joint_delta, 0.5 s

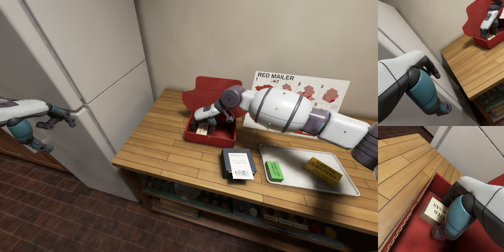R joints 89 44 -79 96 85 -51 -30, 737 -91 35, 10 -3 -99, 27 96 0, 42, tips 21 15 153, 22 100 155, 9 55 93. L joints 15 57 31 135 72 -81 8, 518 401 248, 16 -7 -98, -92 34 -18, 49, tips 21 -11 153, 21 -105 155, 8 -54 93. Torso joints 484. Base. Head -2 44. Camera 195 -2 592, 71 -2 -70, -3 -100 0

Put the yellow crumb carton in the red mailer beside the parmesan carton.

R559526526548521440565509t500493500i499507500m500500500 L498499499501498500500501t500499500i500500500m500500500 T501
